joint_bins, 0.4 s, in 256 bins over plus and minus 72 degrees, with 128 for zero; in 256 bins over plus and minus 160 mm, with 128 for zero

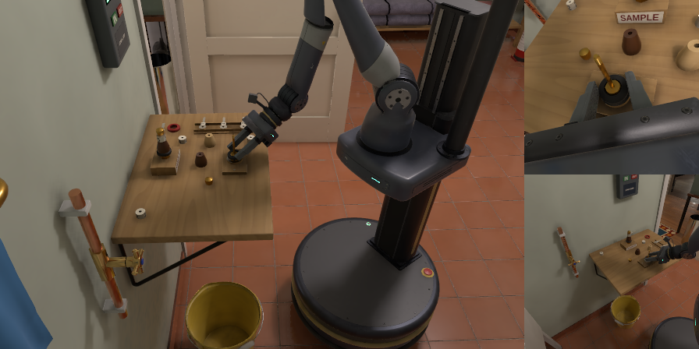R joints 40 42 123 139 45 11, 457 -201 44, 83 -9 -55, -11 -99 1, 40. Torso joints 532. Base. Camera 950 648 783, -43 -63 -65, -82 57 -1

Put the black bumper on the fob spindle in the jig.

128 128 128 128 128 128 143 128 128 128 128
